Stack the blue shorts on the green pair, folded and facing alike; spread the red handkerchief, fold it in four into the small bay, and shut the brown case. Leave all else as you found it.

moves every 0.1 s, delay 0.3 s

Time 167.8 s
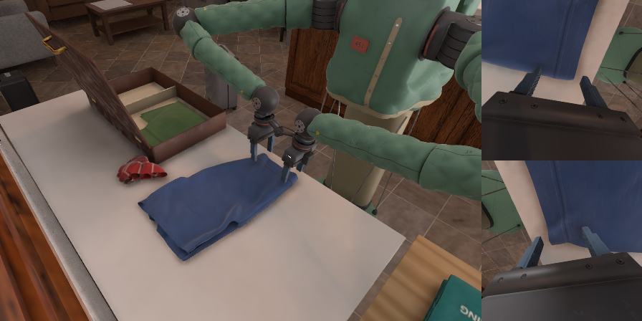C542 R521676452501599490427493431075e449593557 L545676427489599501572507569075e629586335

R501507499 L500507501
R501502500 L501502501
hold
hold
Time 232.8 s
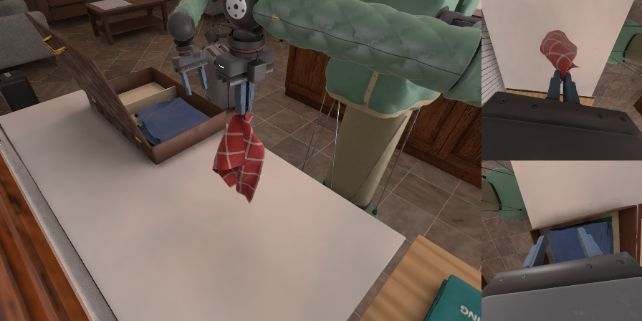C542 R463630486522595477428500431060e468573623 L503585388500600500581500558007e620546340

R514498472490500491500e490502483 L504490500500512500500e496498502
R514498472490500491500 L504490500500512500500
R513497473491500492500 L504490500500512500500
R513499474491500491500 L504490499500512500500
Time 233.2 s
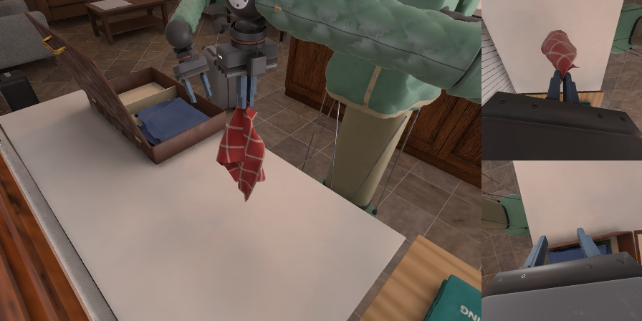C542 R468630473534587464428500431057e465575618 L503581388500600500590500543007e620545340

R513498474490500491500 L503491499500511501500
R513498475490501491500 L503491500500511501500
R512498475490501492497 L504491500500511500500
R512499476491500492500 L504491500499511500500
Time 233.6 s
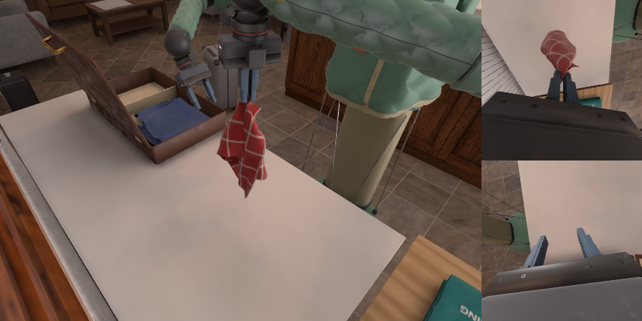C542 R473630462545576454428500431057e462577612 L504578387500600500596500527007e621544340

R512498476491500492500e491509479 L504491500499511500500
R511498476491500492500 L503492500500511500500
R511498476491500492500 L503492499500511500500
R511499477491500492500 L503492499500511500500e495499502
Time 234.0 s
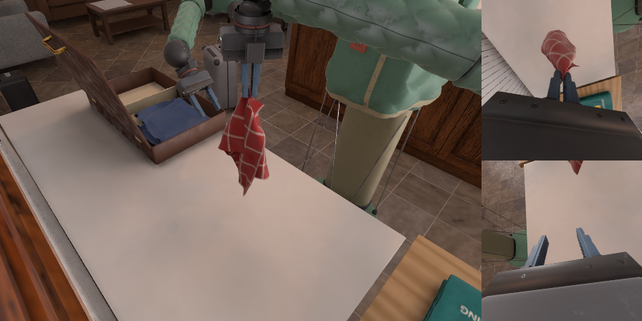C542 R478630451553563444428500431054e460580607 L505575387499600500599501511007e621544340

R511498478491500492500 L504492500500511500500
R510499479491500492500 L504492500500510500500
R510499479491500492497 L504492500500510500500
R510499479492500492500 L503492499500510500500
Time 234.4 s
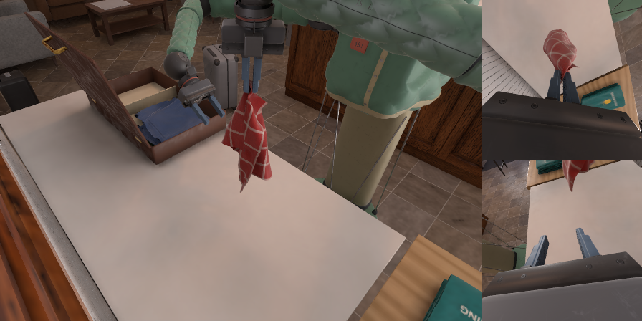C542 R482630442560549437428500431054e458586601 L506572387500600500600500495007e621543340

R510499479492501492500 L503493499500510500500
R510499480491500493500e499533481 L503493499500510500500
R509500480491500493500e501539481 L503493500500510501500
R509500481492500492500e504543481 L503493500500510501500e497495503
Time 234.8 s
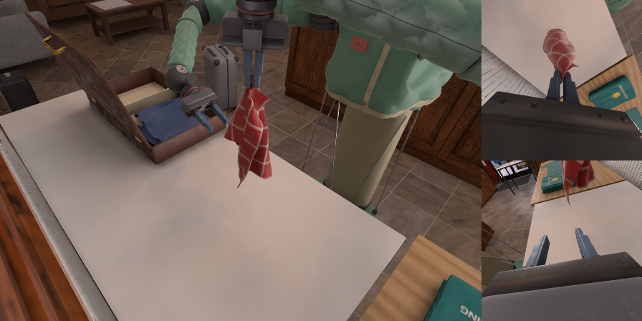C542 R486630432565532432428500431051e456594595 L506569386500600500598500478007e621543340

R508500482492500492500e506544481 L504493499500509500500e498492503
R509500482492500493500e508547480 L504493500500509500500e497495503
R508500483492501494500e509544481 L503494500500509500500
R505499489495501496500e507531486 L502496499500506500500
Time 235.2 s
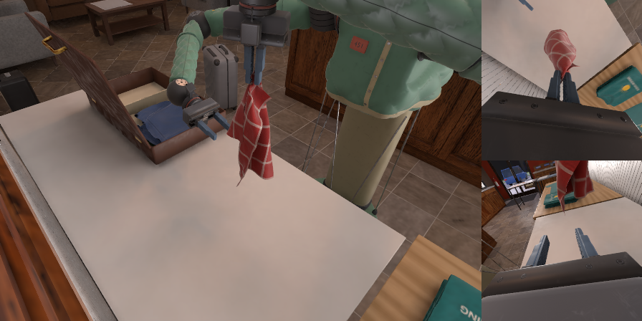C542 R489631425568518429428500431051e458609589 L507567386499600500594501466007e622540341

Re503514491
hold
R502498501500500500500
hold
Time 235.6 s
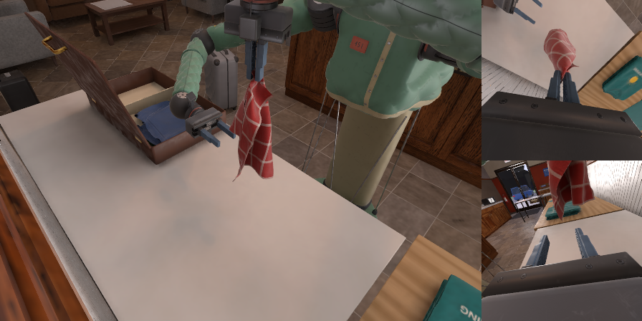C542 R491631419569507428427499431051e461621585 L507566386500600500590500457007e622540341

hold
hold
R502498500
hold
